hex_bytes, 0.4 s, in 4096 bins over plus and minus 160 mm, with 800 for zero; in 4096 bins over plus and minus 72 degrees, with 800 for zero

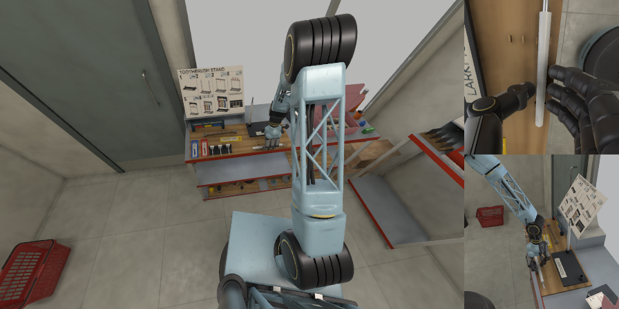R 237 794 644, 0 100 0, 15 0 -99, 16, tips 0 -21 176, 30 19 178, 0 19 178, -30 19 178. Base. Camera 843, 0 82 57, 100 0 0

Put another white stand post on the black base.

809800874800800800E55800800800800800800800800800800800800800800800
